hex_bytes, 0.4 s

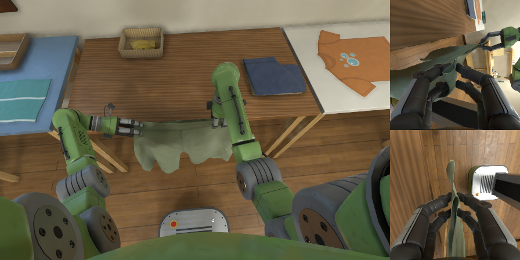R 96 684 395, 1 100 -7, 8 -7 -99, 0, tips 19 -8 148, 18 7 148, -18 6 148, -18 -8 147. L -227 696 369, 88 46 9, 47 -85 -25, 0, tips 18 5 145, 18 -10 144, -18 -8 141, -18 7 140. Base. Head -5 62. Camera 814, 0 88 47, 100 0 0

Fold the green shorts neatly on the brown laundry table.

8007659826837FA7FFFFF8008008008008008008008008008008008008146DA88B8E17B366EFFF800800800800800800800800800800800800800800800800800
